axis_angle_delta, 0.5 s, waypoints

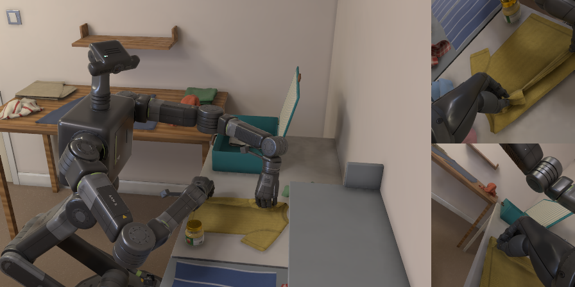R 362 47 29, 0 50 -87, 0 87 50, 0, tips 15 42 125, 22 52 126, 3 48 126, -13 47 122, -27 49 109. L 591 28 36, -1 39 -92, 17 91 39, 0, tips 16 -41 125, 22 -54 126, 3 -48 126, -12 -47 122, -27 -49 109. Base. Camera 636 -1375 951, -13 89 -44, 99 15 0

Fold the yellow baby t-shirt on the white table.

right position: 0.0 0.0 -0.1; rotation: 0.98 0.15 0.12 0.1; thumb: 0.6 4.1 -2.4; index: -0.3 -2.6 -1.2; middle: 0.2 -1.2 -0.7; ring: 0.0 0.0 0.0; little: 0.0 0.0 0.0
left position: 0.0 -0.1 -0.2; rotation: 0.77 0.02 -0.64 0.9; gripper: 0.1; thumb: 0.5 -4.1 -2.4; index: -0.3 2.5 -1.3; middle: 0.2 1.2 -0.8; ring: 0.0 0.0 0.0; little: 0.0 0.0 0.0
base: 0.0 0.0 0.0
